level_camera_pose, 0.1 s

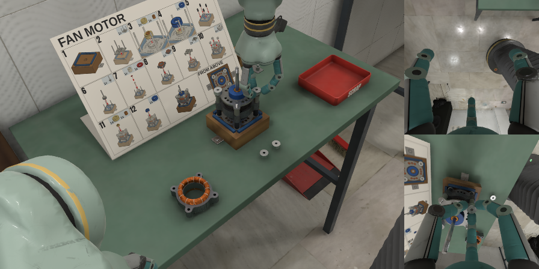R 82 551 661, 0 100 0, 37 0 -93, 18, tips 0 -17 146, 15 8 146, -15 9 146. L -127 444 125, 0 100 0, 35 0 94, 142, tips 0 82 147, 71 -41 147, -71 -41 147. Base. Camera 676, -5 72 69, 100 7 0
R520638415500600500537500407018t500500500i500500500m500500500 L468611281500600500535500594142t500500500i500500500m500500500 B500500500

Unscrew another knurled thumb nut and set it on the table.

R521638415500600500480500402017t500498501i500501500m502498501
